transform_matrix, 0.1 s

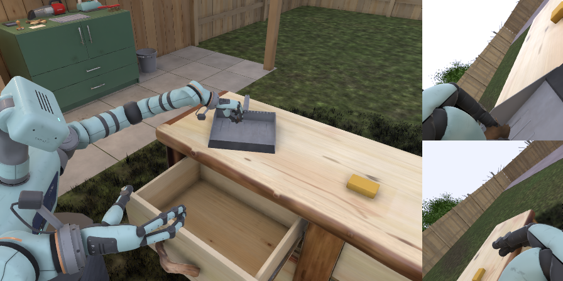R 493 -255 1207, 51 86 -6, 86 -52 -5, 81, tips 13 -10 103, 18 89 104, 3 90 105. L 749 348 981, 46 8 -88, -89 10 -45, 0, tips 14 -29 104, 14 -45 105, 5 -37 58. Camera 553 -593 1556, 8 82 -57, 100 -10 0
right matrix: 0.076 0.855 0.513 0.493 0.026 -0.516 0.856 -0.255 0.997 -0.052 -0.061 1.207; gripper: 0.081; thumb: 0.013 -0.010 0.103; index: 0.018 0.089 0.104; middle: 0.003 0.090 0.105
left matrix: -0.046 -0.887 0.460 0.749 -0.992 0.095 0.084 0.348 -0.118 -0.452 -0.884 0.981; gripper: 0.000; thumb: 0.014 -0.029 0.104; index: 0.014 -0.045 0.105; middle: 0.005 -0.037 0.058

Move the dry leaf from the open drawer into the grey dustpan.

right matrix: 0.075 0.855 0.513 0.493 0.026 -0.516 0.856 -0.256 0.997 -0.051 -0.061 1.207
left matrix: -0.022 -0.880 0.475 0.754 -0.993 0.075 0.092 0.367 -0.117 -0.470 -0.875 0.962; thumb: 0.014 -0.032 0.103; index: 0.014 -0.042 0.104; middle: 0.005 -0.037 0.059
